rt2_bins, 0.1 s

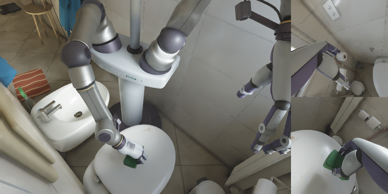R 392 256 551, 1 1 -100, -26 97 1, 47, tips 17 18 137, 25 82 138, 6 82 138, -14 78 134. L 380 518 1103, 0 0 -100, -90 -44 0, 106, tips 17 12 136, 28 -115 137, 5 -116 138, -18 -116 134. Camera 651 402 1380, -57 -26 -78, -48 87 6

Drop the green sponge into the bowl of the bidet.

0 128 128 128 128 128 128 178 128 128 128 128 128 128 128 128 128 128 128 128 128 128 128 128 128 128 0 128 128 128 128 128 128 128 128 128 128 128 128
